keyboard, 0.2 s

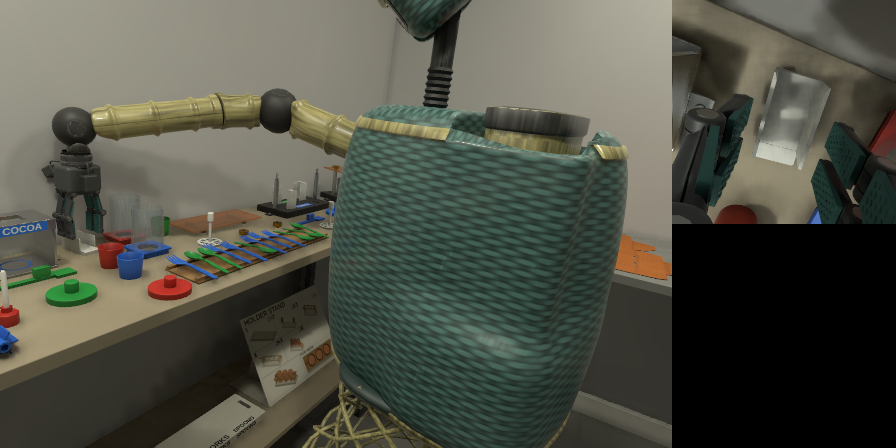R -565 345 1009, 1 100 0, 46 0 89, 56. Base. Camera 404, 3 26 96, 99 -10 0

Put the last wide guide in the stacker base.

> a2 f22 w1
